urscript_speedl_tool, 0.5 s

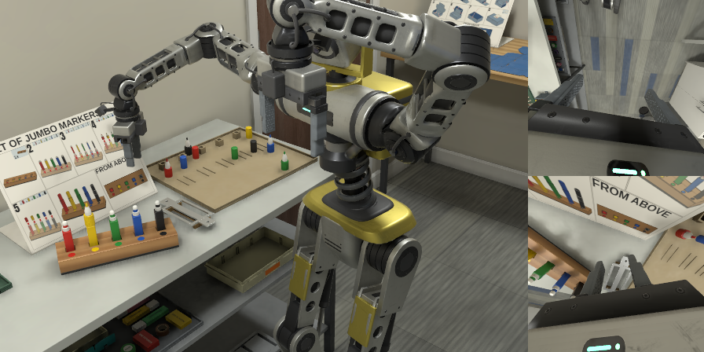R -395 772 1579, 0 100 0, 18 0 98, 43. L 28 419 917, 0 100 0, 61 0 -79, 110. Base. Camera 935, -2 47 88, 100 4 0

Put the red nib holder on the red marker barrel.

speedl(in_tool([-0.025, 0.167, 0.025, 0.00, 0.00, -1.25]), a=5) # right
rq_move(156) # right
speedl(in_tool([0.000, 0.000, 0.000, 0.00, 0.00, 0.00]), a=5) # left
rq_move(0) # left
set_base([0.000, 0.000, 0.000])
